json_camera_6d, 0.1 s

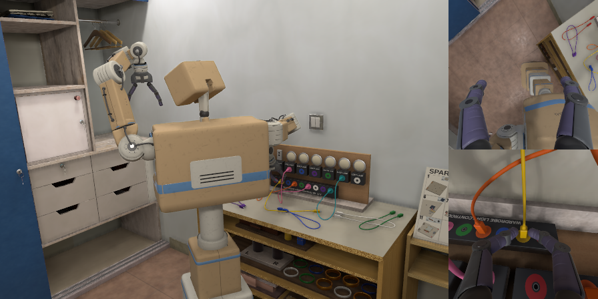R 316 180 2019, 40 75 53, -78 -4 63, 16, tips 0 -17 145, 0 16 145. L -360 -203 1578, 1 93 37, 95 -12 27, 126, tips 0 75 146, 0 -74 147. Base. Camera 741, -5 -97 -23
{"right": {"position": [0.316, 0.180, 2.019], "rotation": [-0.489, 0.662, -0.568, -0.777, -0.035, 0.628], "gripper": 0.016, "thumb": [0.000, -0.017, 0.145], "index": [0.000, 0.016, 0.145]}, "left": {"position": [-0.360, -0.203, 1.578], "rotation": [-0.298, -0.356, 0.886, 0.955, -0.117, 0.274], "gripper": 0.126, "thumb": [0.000, 0.075, 0.146], "index": [0.000, -0.074, 0.147]}, "base": [0.000, 0.000, 0.000]}

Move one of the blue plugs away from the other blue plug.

{"right": {"position": [0.299, 0.153, 1.999], "rotation": [-0.489, 0.653, -0.578, -0.784, -0.039, 0.620], "gripper": 0.019, "thumb": [0.000, -0.019, 0.146], "index": [0.000, 0.018, 0.146]}, "left": {"position": [-0.360, -0.203, 1.577], "rotation": [-0.298, -0.356, 0.886, 0.954, -0.119, 0.274], "gripper": 0.126, "thumb": [0.000, 0.075, 0.146], "index": [0.000, -0.074, 0.147]}, "base": [0.000, 0.000, 0.000]}
